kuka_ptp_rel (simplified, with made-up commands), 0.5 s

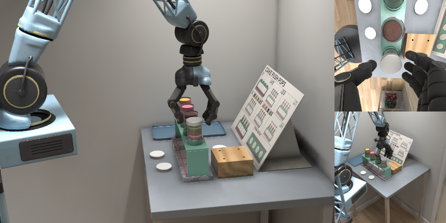R joints 6 23 10 123 -7 35 25, 586 21 211, 0 0 -100, 96 -27 0, 67, tips 0 -45 176, 30 44 178, 0 45 178, -30 43 178. Torso joints 620. Base. Camera -34 -1367 761, 34 88 -33, 93 -37 -4

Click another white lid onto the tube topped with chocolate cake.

PTP_REL {A1 2.18, A2 -5.81, A3 5.11, A4 3.12, A5 -0.36, A6 2.69, A7 -14.60}
GRIP(68.0)
SET_middle({middle_x 0.0, middle_y -0.9, middle_z 0.0})
